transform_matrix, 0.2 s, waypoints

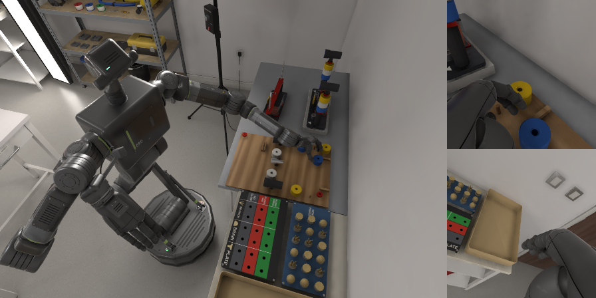R 382 -307 449, 0 0 -100, 100 0 0, 96, tips 15 -12 123, 21 106 124, 4 106 125, -13 107 122, -28 104 102. L 668 472 56, 57 -4 -82, -7 -100 0, 64, tips 15 -7 124, 24 -86 125, 6 -86 125, -10 -40 66, -22 -39 60. Base. Camera 743 -402 1126, -36 50 -79, 84 54 -5
right matrix: 0.002 1.000 0.003 0.382 1.000 -0.002 -0.003 -0.307 -0.003 0.003 -1.000 0.449; gripper: 0.096; thumb: 0.015 -0.012 0.123; index: 0.021 0.106 0.124; middle: 0.004 0.106 0.125; ring: -0.013 0.107 0.122; little: -0.028 0.104 0.102
left matrix: 0.818 -0.070 0.571 0.668 -0.056 -0.998 -0.042 0.472 0.573 0.003 -0.820 0.056; gripper: 0.064; thumb: 0.015 -0.007 0.124; index: 0.024 -0.086 0.125; middle: 0.006 -0.086 0.125; ring: -0.010 -0.040 0.066; little: -0.022 -0.039 0.060
base: 0.000 0.000 0.000

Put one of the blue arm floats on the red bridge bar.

right matrix: 0.002 1.000 0.004 0.382 1.000 -0.002 -0.003 -0.307 -0.003 0.004 -1.000 0.449
left matrix: 0.815 -0.070 0.575 0.680 -0.057 -0.998 -0.040 0.470 0.576 0.000 -0.817 0.039; little: -0.021 -0.039 0.060
